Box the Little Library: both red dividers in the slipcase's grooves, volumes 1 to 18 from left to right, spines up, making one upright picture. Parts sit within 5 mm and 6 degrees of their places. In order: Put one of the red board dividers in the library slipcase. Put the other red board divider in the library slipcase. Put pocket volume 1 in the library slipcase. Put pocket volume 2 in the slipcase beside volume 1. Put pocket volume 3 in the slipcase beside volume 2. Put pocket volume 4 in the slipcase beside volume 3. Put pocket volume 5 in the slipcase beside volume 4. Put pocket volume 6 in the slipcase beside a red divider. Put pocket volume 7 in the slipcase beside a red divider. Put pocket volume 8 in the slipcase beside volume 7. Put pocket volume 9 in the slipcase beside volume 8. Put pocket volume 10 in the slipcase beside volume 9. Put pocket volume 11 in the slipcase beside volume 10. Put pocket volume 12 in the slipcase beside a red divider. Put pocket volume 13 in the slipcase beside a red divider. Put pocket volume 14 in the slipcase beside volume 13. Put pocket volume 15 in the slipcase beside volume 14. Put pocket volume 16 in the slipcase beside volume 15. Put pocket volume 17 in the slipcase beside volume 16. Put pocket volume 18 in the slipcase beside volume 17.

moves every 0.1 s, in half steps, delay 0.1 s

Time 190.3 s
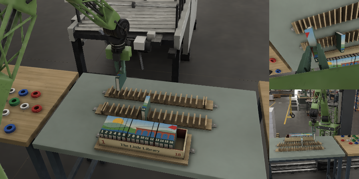C538 R469691526500600499597500474019e416550459

R566498415
R567498417
R566500415498500501500
R566500415
R567500417497500499500
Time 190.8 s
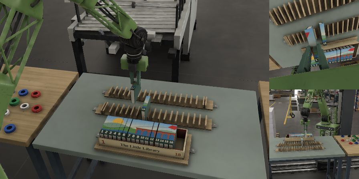C538 R487691502499600497597500474019e426548447

R568498416497500499500
R567498417
R566498415497500499500
R566498415
R566500415498500501500
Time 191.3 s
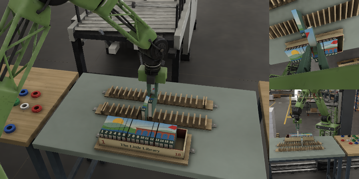C538 R506691478499600496597500474019e436548434

R566500415498500501500
R565500418497500499500
R562502421497500499500
R550512437
R535522454
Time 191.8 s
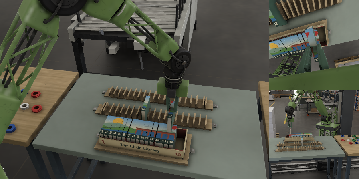C538 R523691454498600494597500475019e447550422

R519526476497500499500
R508524489
R502514499
hold
hold
